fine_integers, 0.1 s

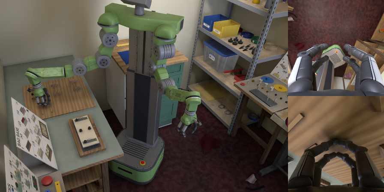R 414 -548 847, -5 17 -98, -95 -31 0, 11, tips 18 -14 146, 18 14 146, -18 7 144, -18 -7 144. L 326 471 945, 0 0 -100, 85 -52 0, 40, tips 18 28 147, 18 -28 146, -18 -28 146, -18 28 146. Base. Camera 1453 651 2031, -74 -31 -60, -41 91 4
41387,-54773,84713,-24529,17796,2177,1121,1832,-1360,14629,1842,1361,14595,-1842,680,14384,-1842,-654,14384,32565,47091,94503,27408,15328,55,3951,1842,2760,14693,1842,-2791,14614,-1842,-2791,14614,-1842,2795,14613,0,0,0

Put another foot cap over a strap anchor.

41417,-54739,85519,-24530,17796,2175,0,1832,-750,14338,1842,438,14252,-1842,400,14239,-1842,-382,14225,32569,47079,94509,27405,15326,50,3973,1842,2759,14697,1842,-2824,14621,-1842,-2824,14621,-1842,2827,14620,-1,-15,-1
